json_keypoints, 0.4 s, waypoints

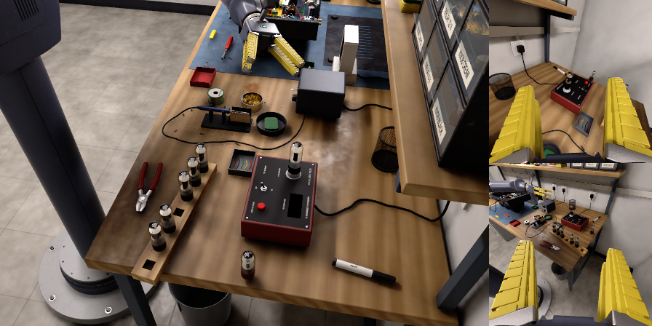R 379 -376 1156, 54 77 -36, 79 -60 -11, 110. L 631 293 1052, 72 -67 -19, -61 -74 29, 110. Camera 1008 -489 1609, -36 60 -72, 86 51 0
{"right": {"points": [315.2, -468.2, 1199.2, 328.1, -337.0, 1163.7, 430.9, -415.6, 1149.3]}, "left": {"points": [544.9, 373.7, 1075.0, 591.4, 245.4, 1070.3, 670.8, 341.6, 1032.9]}}

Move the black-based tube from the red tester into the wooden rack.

{"right": {"points": [315.2, -468.2, 1199.2, 328.0, -337.0, 1163.6, 430.8, -415.5, 1149.2]}, "left": {"points": [565.2, 344.0, 1089.1, 627.5, 235.0, 1063.3, 676.4, 306.2, 1037.9]}}
